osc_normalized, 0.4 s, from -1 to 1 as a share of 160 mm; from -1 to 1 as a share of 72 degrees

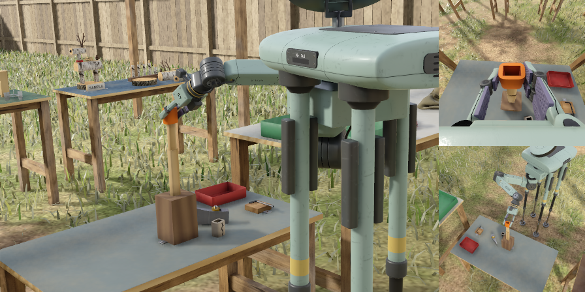R 768 220 420, 76 30 -57, 37 -93 0, 43. Base. Camera -1097 818 784, 90 -37 -24, -39 -92 -4

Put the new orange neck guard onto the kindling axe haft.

[-0.003, -0.003, -0.245, 0.000, 0.000, 0.000, 0.35, 0.000, 0.000, 0.000]
